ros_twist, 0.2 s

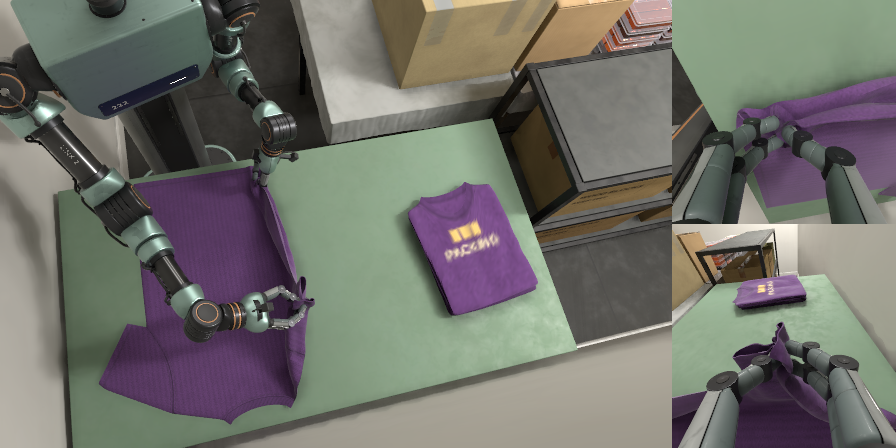R 673 65 178, 24 85 -47, 96 -29 -4, 0, tips 0 -9 144, 12 9 146, -12 9 145. L 280 162 42, 1 -30 -95, 90 -41 14, 0, tips 0 6 145, 12 -13 145, -12 -7 147. Base. Camera 849 -43 1364, -24 23 -94, 51 85 8

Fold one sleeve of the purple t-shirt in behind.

right_twist: {linear: {x: -0.011, y: 0.002, z: 0.029}, angular: {x: 0.13, y: -0.06, z: 0.03}}
right_gripper: {position: 0.000}
right_thumb: {thumb_x: 0.000, thumb_y: 0.000, thumb_z: 0.000}
right_index: {index_x: 0.000, index_y: -0.007, index_z: 0.000}
right_middle: {middle_x: 0.000, middle_y: 0.000, middle_z: 0.000}
left_twist: {linear: {x: 0.000, y: 0.000, z: 0.000}, angular: {x: 0.00, y: 0.00, z: 0.00}}
left_gripper: {position: 0.000}
left_thumb: {thumb_x: 0.000, thumb_y: 0.000, thumb_z: 0.000}
left_index: {index_x: 0.000, index_y: 0.000, index_z: 0.000}
left_middle: {middle_x: 0.000, middle_y: 0.000, middle_z: 0.000}
cmd_vel: {linear: {x: 0.000, y: 0.000}, angular: {z: 0.00}}
